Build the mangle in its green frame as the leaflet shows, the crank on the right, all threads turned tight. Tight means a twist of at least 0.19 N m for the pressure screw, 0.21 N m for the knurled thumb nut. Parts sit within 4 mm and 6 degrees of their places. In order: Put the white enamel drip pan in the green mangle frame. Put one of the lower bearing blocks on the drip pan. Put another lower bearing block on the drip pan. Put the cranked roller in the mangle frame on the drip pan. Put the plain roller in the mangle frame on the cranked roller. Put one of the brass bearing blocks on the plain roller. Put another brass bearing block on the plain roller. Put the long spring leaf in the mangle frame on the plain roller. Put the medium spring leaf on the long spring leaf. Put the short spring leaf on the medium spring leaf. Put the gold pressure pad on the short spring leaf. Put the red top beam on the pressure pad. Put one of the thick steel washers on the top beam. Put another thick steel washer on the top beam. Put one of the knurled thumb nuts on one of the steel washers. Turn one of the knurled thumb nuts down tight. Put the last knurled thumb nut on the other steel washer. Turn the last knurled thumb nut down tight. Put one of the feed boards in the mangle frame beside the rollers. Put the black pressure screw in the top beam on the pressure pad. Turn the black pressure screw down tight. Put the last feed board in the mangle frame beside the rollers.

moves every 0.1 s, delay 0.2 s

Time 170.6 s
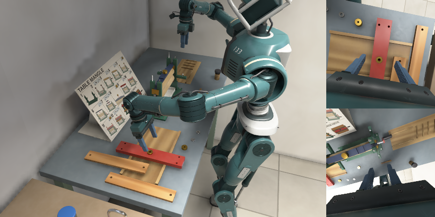C537 R527661605497600499542502591037e575634659 L486716473532594488462501407082e522636433

L499510500
L500503499
hold
hold
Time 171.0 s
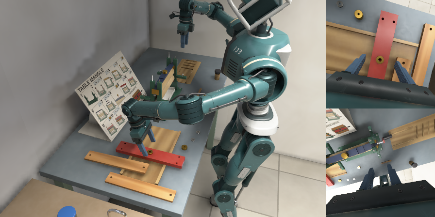C537 R527662605497600499542502591037e575634659 L485722473532594489467501406082e521640436

hold
L500505500500500500490
L501511500
L501517500
L500519501
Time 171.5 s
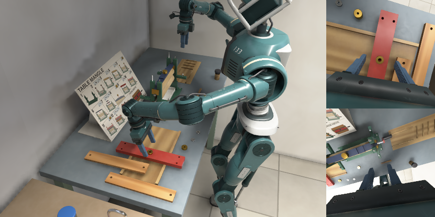C537 R527661605497600499542502591037e575634659 L485724473532594489466500406075e521641436

L500516501
L500511500
L500507500
L500505500
